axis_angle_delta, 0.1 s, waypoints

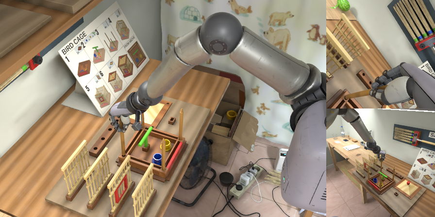R 579 -209 181, 2 -6 -100, 98 -20 3, 2, tips 14 31 105, 19 42 104, 5 49 106, -8 29 54. Base. Camera 278 583 1019, 15 -73 -67, -98 -21 0

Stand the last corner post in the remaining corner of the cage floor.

position: 0.2 0.0 -0.9; rotation: -0.81 0.58 0.00 1.4; gripper: 0.0; thumb: -0.1 0.8 -0.3; index: 0.0 -0.1 0.0; middle: 0.0 -0.7 -0.3; ring: 0.0 0.0 0.0
